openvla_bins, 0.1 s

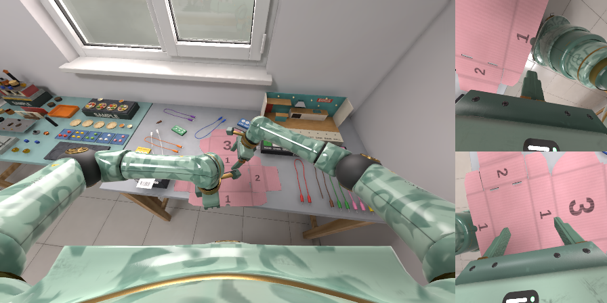R 28 30 677, -42 54 73, -2 -81 59, 90. L -52 175 545, 1 62 78, 14 77 -62, 0. Base. Head 0 54. Camera 651, 0 -58 -81

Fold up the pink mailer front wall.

128 128 128 128 128 128 209 134 132 132 129 131 134 0 128 128 128 128 128
